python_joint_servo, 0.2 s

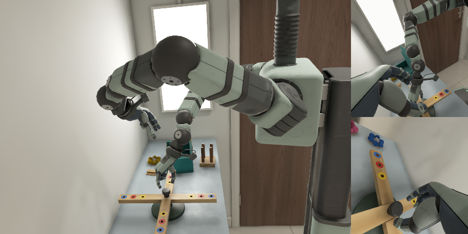R joints 86 15 61 96 27 25 -65, 470 44 124, -1 1 -100, 70 72 0, 28, tips 12 11 104, 13 67 106, 5 37 62, -8 34 55. L joints 134 38 35 95 12 -63 -67, 443 144 398, -47 -12 -88, -25 97 0, 53, tips 12 -7 105, 20 -72 106, 6 -72 105, -9 -34 55. Torso joints 813. Base. Camera 102 844 720, 33 -88 -34, -94 -32 -8
right.servo_j([1.504, 0.262, 1.071, 1.676, 0.473, 0.443, -1.134])
right.gripper.move(0.028)
right.move_thumb(0.012, 0.011, 0.104)
right.move_index(0.013, 0.067, 0.106)
right.move_middle(0.005, 0.037, 0.062)
right.move_ring(-0.008, 0.034, 0.055)
left.servo_j([2.340, 0.664, 0.618, 1.655, 0.208, -1.099, -1.178])
left.gripper.move(0.053)
left.move_thumb(0.012, -0.007, 0.105)
left.move_index(0.020, -0.072, 0.106)
left.move_middle(0.006, -0.072, 0.105)
left.move_ring(-0.009, -0.034, 0.055)
torso.move(0.813)
base.move(0.000, 0.000, 0.000)

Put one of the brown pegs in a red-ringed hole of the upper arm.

right.servo_j([1.580, 0.394, 1.054, 1.846, 0.488, 0.459, -1.122])
right.gripper.move(0.027)
right.move_middle(0.005, 0.036, 0.062)
left.servo_j([2.340, 0.664, 0.618, 1.656, 0.208, -1.098, -1.177])
left.move_thumb(0.013, -0.006, 0.105)
left.move_index(0.019, -0.071, 0.106)
